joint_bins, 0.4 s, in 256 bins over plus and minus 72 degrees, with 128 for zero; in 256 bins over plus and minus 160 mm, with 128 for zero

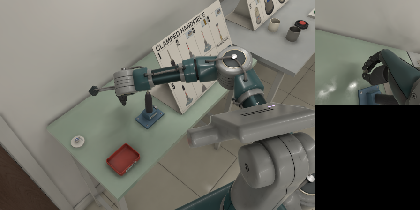R joints 99 13 -106 82 63 -73 87, 642 50 81, -1 0 -100, 98 -19 -1, 5, tips 15 37 124, 24 56 125, 6 58 125, -10 43 56, -22 42 51. Torso joints 642. Base. Camera -31 193 864, 59 -25 -77, -42 -91 -3

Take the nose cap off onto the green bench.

120 124 125 123 122 128 139 0 128 128 128 128 128 128 128 128 128 128 128 128 128 128 128 128 128 128 128
